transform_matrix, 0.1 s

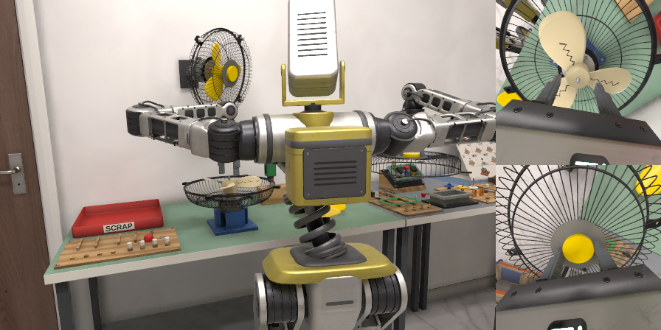R 327 -434 238, 0 0 -100, 65 76 0, 54. L 365 206 199, 0 1 -100, 76 65 0, 63. Base. Camera -820 245 407, 98 -9 -16, -9 -99 -4
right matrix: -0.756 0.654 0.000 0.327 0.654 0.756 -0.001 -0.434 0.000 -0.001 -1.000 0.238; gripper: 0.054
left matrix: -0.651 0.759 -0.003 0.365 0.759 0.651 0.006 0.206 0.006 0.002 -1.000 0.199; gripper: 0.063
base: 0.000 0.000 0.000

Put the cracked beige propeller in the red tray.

right gripper: 0.044
left matrix: -0.651 0.759 -0.002 0.365 0.759 0.651 0.005 0.205 0.005 0.001 -1.000 0.179
